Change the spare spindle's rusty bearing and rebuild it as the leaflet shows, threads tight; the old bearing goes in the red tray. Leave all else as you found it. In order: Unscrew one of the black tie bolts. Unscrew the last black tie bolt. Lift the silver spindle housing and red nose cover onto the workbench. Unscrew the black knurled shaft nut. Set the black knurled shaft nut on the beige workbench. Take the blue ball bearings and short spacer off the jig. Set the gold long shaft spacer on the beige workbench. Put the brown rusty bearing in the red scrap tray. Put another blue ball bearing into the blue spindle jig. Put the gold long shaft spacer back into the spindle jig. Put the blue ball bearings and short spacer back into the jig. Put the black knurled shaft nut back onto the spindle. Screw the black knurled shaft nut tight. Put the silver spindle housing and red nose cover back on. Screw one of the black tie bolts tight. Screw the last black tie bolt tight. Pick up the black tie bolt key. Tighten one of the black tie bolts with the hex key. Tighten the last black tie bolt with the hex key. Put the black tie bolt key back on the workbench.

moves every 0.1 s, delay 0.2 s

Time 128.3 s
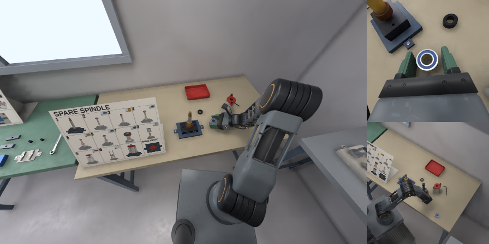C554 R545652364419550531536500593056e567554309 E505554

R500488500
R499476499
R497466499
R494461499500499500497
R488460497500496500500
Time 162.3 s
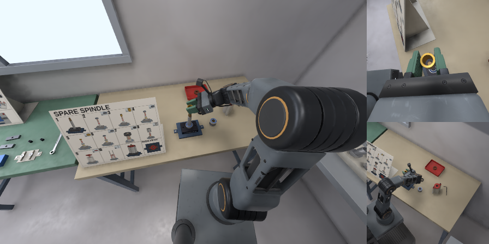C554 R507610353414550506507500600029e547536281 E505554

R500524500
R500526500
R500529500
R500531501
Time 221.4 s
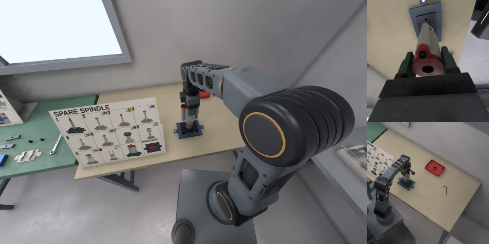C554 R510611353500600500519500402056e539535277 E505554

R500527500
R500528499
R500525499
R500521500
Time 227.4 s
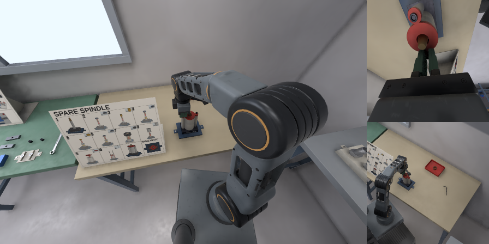C554 R501620351500600500501500400009e535537281 E505554

R499500501501557500500
R499500501501556500500
R499500501500556500500
R499500501501557500500
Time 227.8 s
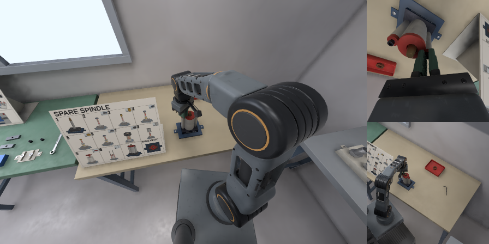C554 R501620351501600500426500433009e535537281 E505554

R499500501501556500500
R499500501501556500510
R499500501500555500507
R500500501500549500500
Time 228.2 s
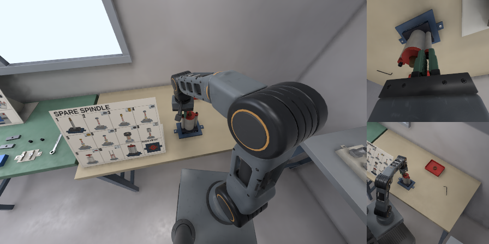C554 R501620351501600500401501510009e535537281 E505554

R500500501501510500500
R500500500500468500500
R500500500500448500500
R500500500500443500500
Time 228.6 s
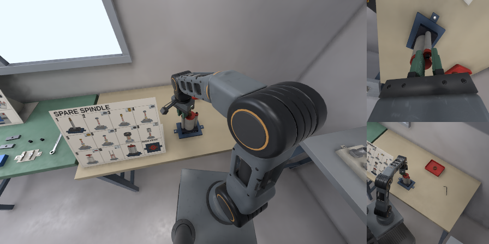C554 R501620351500600499424501565018e535537281 E505554

R500500500500443500500
R500500500499443500500
R500500500499443500500
R500500500500444500500
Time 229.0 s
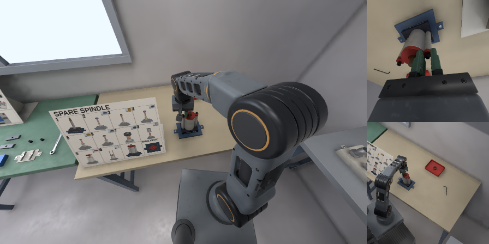C554 R501620351501600500401501485016e535537281 E505554

R500500500500444501500
R500500500499444500500
R500500500500444500500
R500500500500444500500
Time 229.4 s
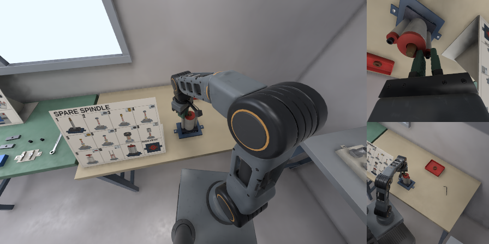C554 R501620351500600500445500416016e535537281 E505554

R500499500500444500500
R500499500500444500500
R500500500499443500500
R501500500499443500500
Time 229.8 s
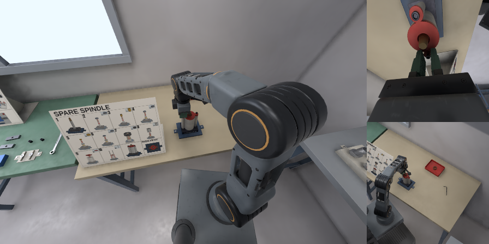C554 R501620351500600500525500403016e535537281 E505554

R500500500500443500500
R500500500500444501485
R500500500500444500500
R500500500500447500500
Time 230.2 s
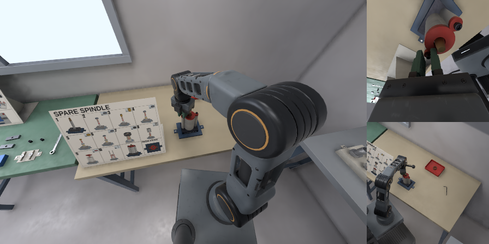C554 R501620351501600500589499454016e535537281 E505554

R500500500500466500500
hold
hold
hold
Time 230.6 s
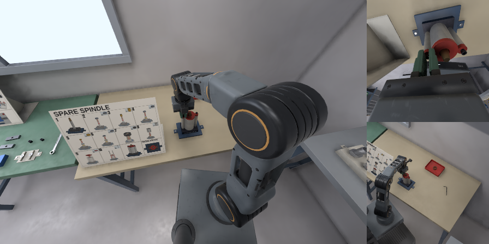C554 R501620351501600500597499522009e535537281 E505554

hold
hold
R500500500500523500500
R500500500500546500500
R500500500500555500500
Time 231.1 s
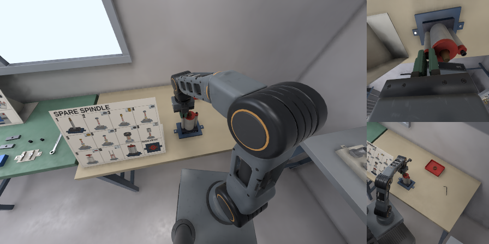C554 R501620351501600500598499519009e535537281 E505554

R499500500500556500500
R499500500500556500500
R499500500501557500500
R499500500501556500500
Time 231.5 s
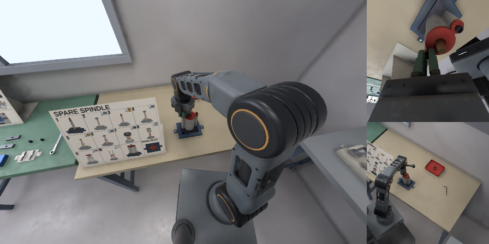C554 R501620351500600500581499442009e535537281 E505554

R499500500500556500500
R499500500500556500500
R499500500501557500500
R499500501501557500500
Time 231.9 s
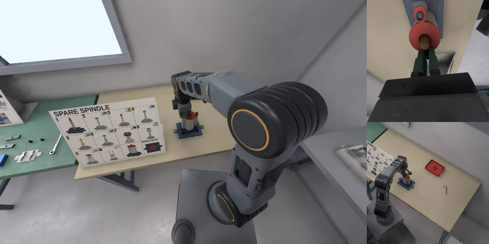C554 R501620351501600500512500401009e535537281 E505554

R499500501500556500500
R499500501500556500500
R499500501501557500500
R499500501501557500500
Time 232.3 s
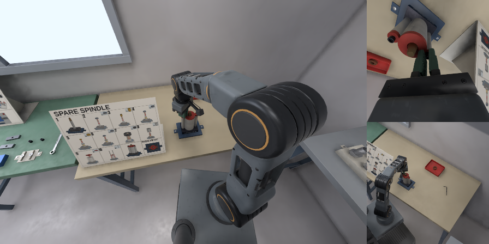C554 R501620351501600499434500425009e535537281 E505554

R499500501501556500500
R499500501501556500500
R499500501501557500510
R499500501501557500506
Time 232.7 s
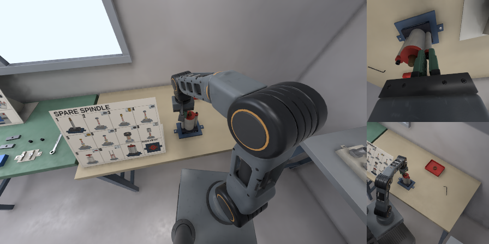C554 R501620351500600500400500498009e535537281 E505554

R500500501500548500500
R500500501500509500500
R500500501500468500500
R500500500500447500500
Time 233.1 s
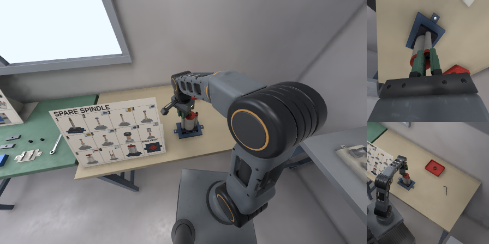C554 R501620351500600499424501564018e535537281 E505554

R500500500500443500500
R500500500500444500500
R500500500500443500500
R500500500499443500500
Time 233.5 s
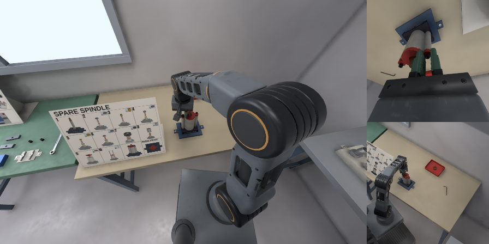C554 R501620351501600500400501506015e535537281 E505554

R500500500499443500500
R500500500500444501500
R500500500500445501500
R501499500500444500500
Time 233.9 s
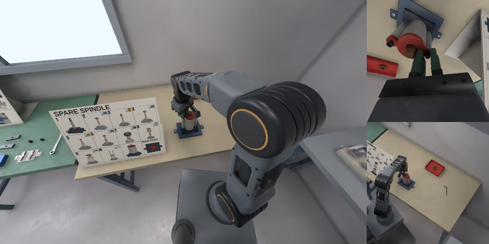C554 R501620351500600500437500422015e535537281 E505554

R500500500500443500500
R500500500500443500500
R500500500500444500500
R500500500500444500500
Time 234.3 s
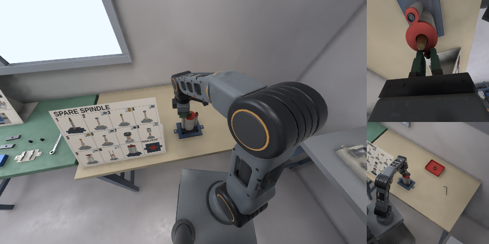C554 R501620351500600500516500401015e535537281 E505554

R500500500500443500500
R500500500500444500500
R500499500500444500485
R500499500500443500500
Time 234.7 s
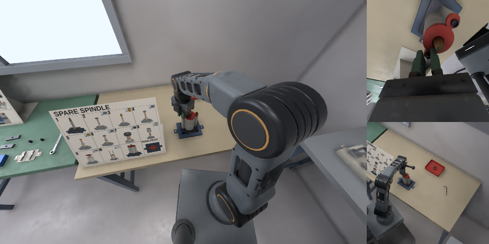C554 R501620351500600500584500445015e535537281 E505554

R500500500499447500500
R500500500499467500500
R501500500500488500500
hold
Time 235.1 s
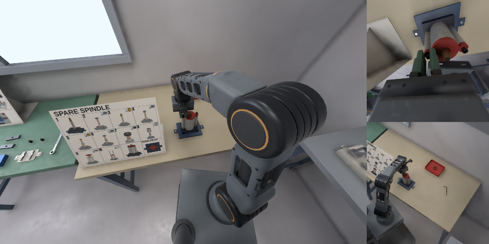C554 R501620351500600500599500513013e535537281 E505554

hold
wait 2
R500500500500521500500
R500500500500542500500
R500500500500551500500
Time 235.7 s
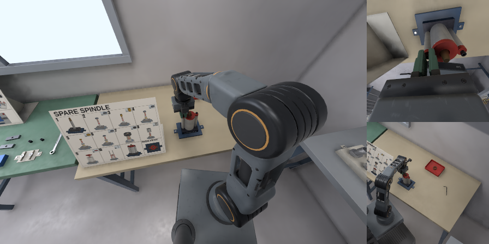C554 R501620351500600500597500524009e535537281 E505554

R499500500500551500500
R499500500501551500500
R499500500501551500500
R499500500500551500500
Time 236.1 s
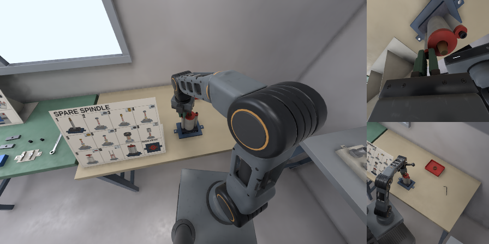C554 R501620351500600499590500457009e535537281 E505554

R499500500500551500500
R499501500500552500500
R499501500500551500500
R499501500500551500500
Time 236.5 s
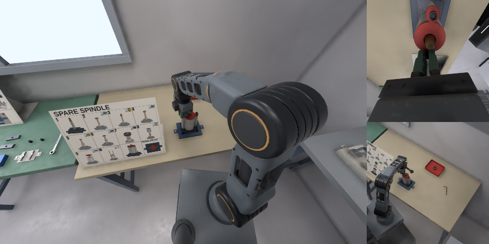C554 R501620351500600500536500407009e535537281 E505554

R499501501500551500500
R499501501500551500500
R499501501501551500500
R499501501501552500500
